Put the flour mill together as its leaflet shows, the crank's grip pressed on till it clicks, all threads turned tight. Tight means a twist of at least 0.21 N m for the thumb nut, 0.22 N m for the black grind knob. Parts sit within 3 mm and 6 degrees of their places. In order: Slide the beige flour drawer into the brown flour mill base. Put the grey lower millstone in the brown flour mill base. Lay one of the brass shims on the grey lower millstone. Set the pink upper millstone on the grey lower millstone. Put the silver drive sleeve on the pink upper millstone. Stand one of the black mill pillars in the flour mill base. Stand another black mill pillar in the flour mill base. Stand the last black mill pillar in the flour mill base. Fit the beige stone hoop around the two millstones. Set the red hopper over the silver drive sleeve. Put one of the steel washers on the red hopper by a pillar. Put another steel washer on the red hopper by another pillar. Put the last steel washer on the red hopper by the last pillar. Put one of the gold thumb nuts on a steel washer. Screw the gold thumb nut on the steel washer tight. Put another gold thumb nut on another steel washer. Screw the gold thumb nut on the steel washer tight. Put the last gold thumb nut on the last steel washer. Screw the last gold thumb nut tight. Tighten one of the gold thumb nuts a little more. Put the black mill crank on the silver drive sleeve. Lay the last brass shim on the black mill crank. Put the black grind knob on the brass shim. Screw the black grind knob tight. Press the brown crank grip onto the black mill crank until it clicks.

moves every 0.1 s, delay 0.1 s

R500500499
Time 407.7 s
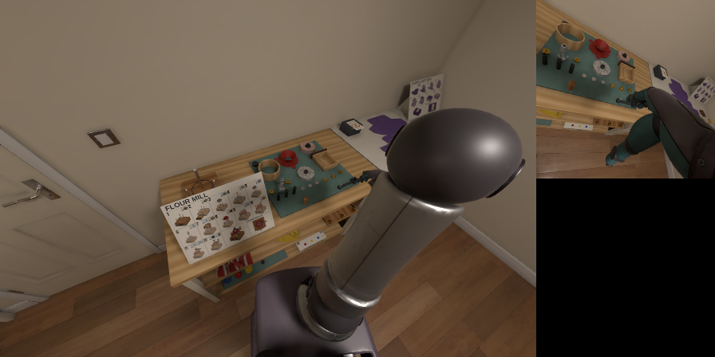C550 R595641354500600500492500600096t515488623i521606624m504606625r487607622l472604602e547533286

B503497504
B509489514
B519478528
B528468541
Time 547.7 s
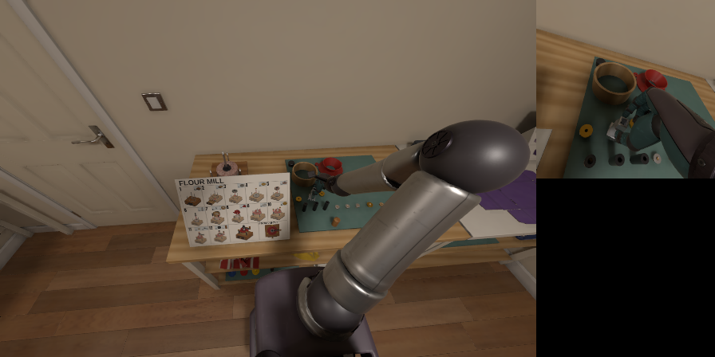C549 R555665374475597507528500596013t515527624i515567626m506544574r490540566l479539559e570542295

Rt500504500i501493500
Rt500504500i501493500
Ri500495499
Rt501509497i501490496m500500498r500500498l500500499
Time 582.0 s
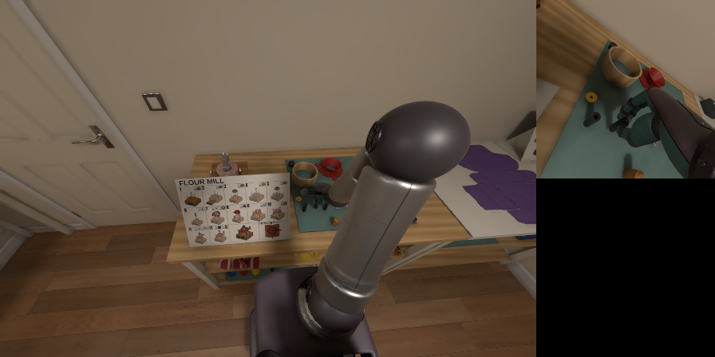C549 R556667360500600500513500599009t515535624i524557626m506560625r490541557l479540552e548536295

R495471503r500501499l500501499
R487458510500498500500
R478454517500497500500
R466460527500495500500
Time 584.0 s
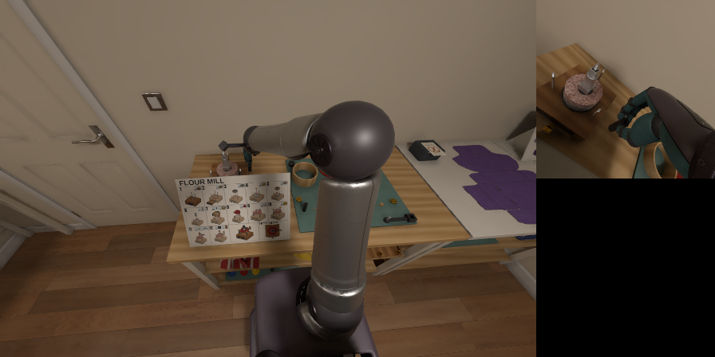C549 R478634388496600501479498598009t515535624i524558625m506559625r490542556l478542551e527537296

R431484502500491501500
R431485503500491501500
R432486503501492502500
R438496502501493502500
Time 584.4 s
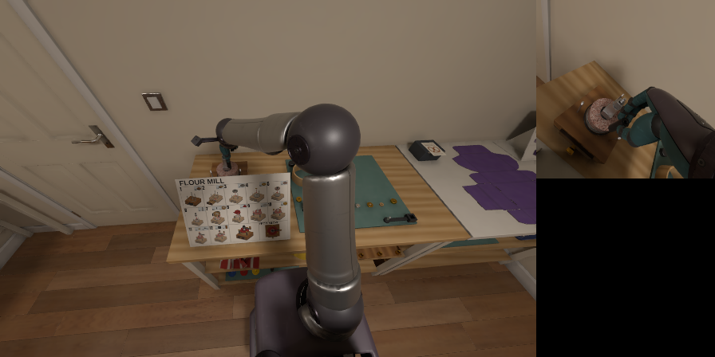C549 R455629389496600500469498595009t515535624i524558625m506559625r490542556l478542551e520541302

R447508502501494501500t501513496i499492497r500501500
R464518501500495501500
R480522500
R493517500
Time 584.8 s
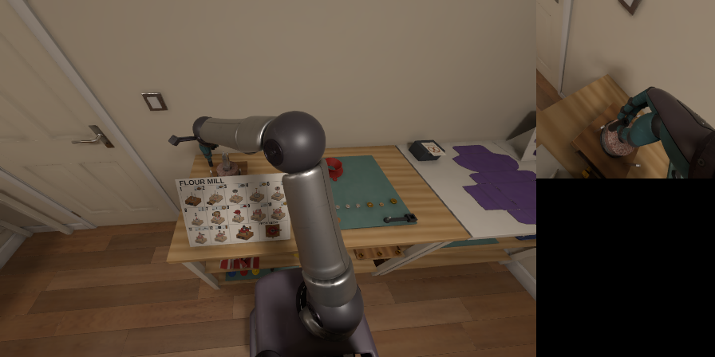C550 R431630390495600500462498592008t515535624i524557625m506559625r490543556l478542551e506546308

R499509499
hold
hold
hold
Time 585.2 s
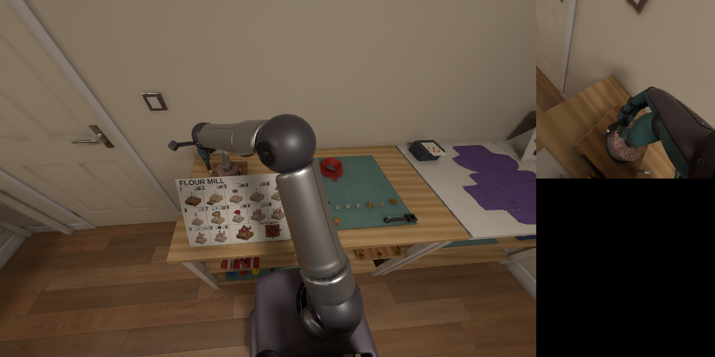C550 R429634391494600500461498592008t514535624i524557625m506559625r490543556l478542551e504547310

hold
R501501498501500498500
R501503498502500496500
R501505498502500495500
R501505499
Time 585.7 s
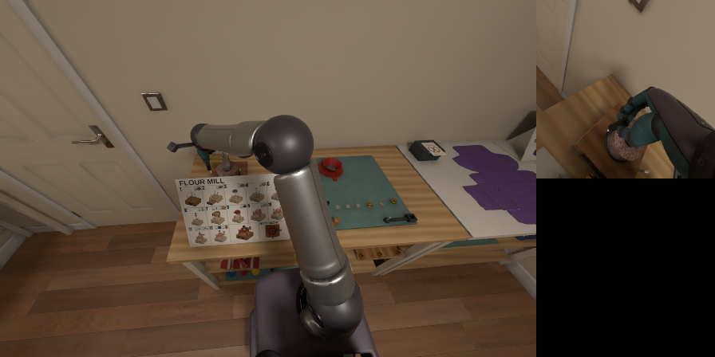C550 R428635390497600501461498592008t514535624i524557625m506559625r490543556l478542551e503548309

R501505499
R501505499
R502505499
R502505499
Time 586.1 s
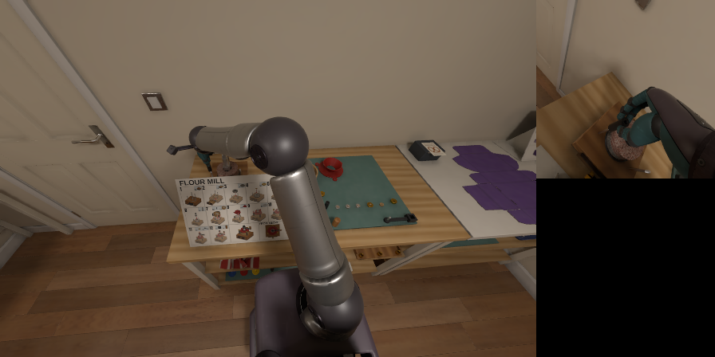C550 R429637390499600502461498592008t514535624i524557625m506559625r490543556l478542551e501548309

R501505499
R501505499
hold
hold
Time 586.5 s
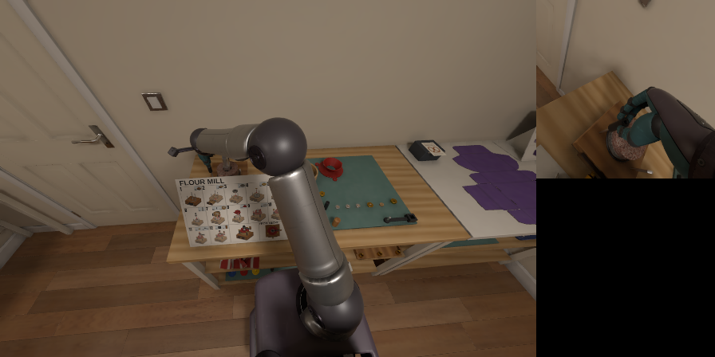C550 R429639390499600502461498592008t514535624i524557625m506559625r490543556l478542551e501549310

hold
Rt503513496i498492497
hold
hold
R501511499
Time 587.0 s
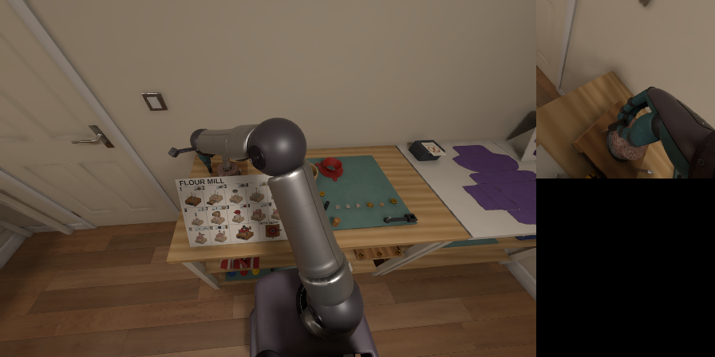C550 R429639390499600502461498592008t515535624i524557625m506559625r490543556l478542551e501549310

R501523499
R501534499
R501537499
R502533499
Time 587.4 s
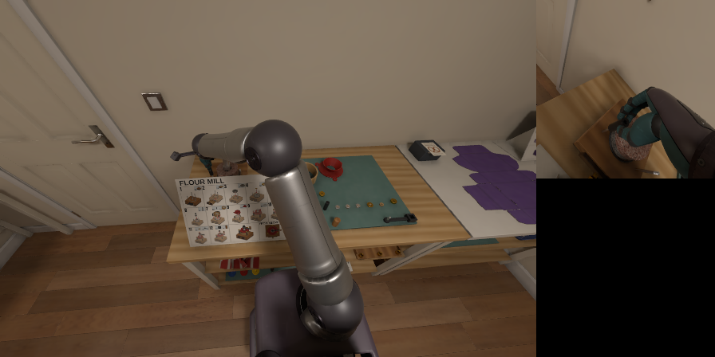C550 R428645390499600502461498592008t515535624i524557625m506559625r490543556l478542551e498551311

R502526499
R501518499
R501512499
hold
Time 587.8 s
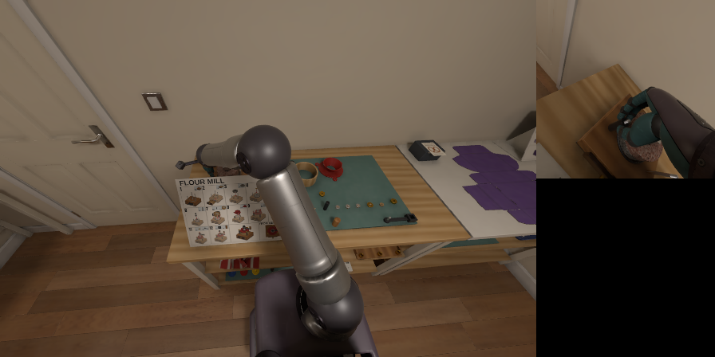C550 R429655390499600502461498592008t515535624i524557625m506559625r490543556l478542551e494555312

hold
R501500499
hold
hold
Rt501507498i499496499m500497499
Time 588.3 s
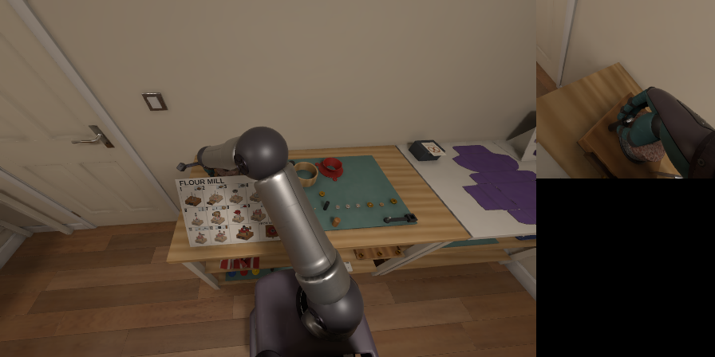C550 R429657390499600502461498592008t515535624i524557625m506559625r490543556l478542551e494555312

Rt500501500i500499500m500499500
Rt500498500i500502500m500502500
Rt500496500i500504500m500504500
Rt500492500i500510500m500509500r500499502l500499501
Rt500492500i500510500m500509500r500500504l501497503
